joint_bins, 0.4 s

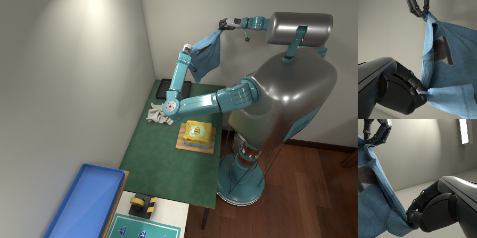R joints 81 51 -72 113 30 -33 23, 578 -122 554, 79 13 -60, 33 73 59, 0, tips 18 43 123, 23 57 126, 5 53 124. L joints 52 50 -43 112 49 -40 -5, 569 169 477, 67 -12 -73, -44 73 -53, 0, tips 16 -43 122, 22 -58 125, 5 -55 124. Torso joints 474. Base. Camera -353 736 1195, 55 -29 -78, -52 -85 -5

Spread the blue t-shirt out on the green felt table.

112 124 142 124 131 127 115 0 128 128 128 128 128 128 128 128 128 125 125 128 124 130 129 124 0 128 128 128 128 128 128 128 128 128 152 128 128 128
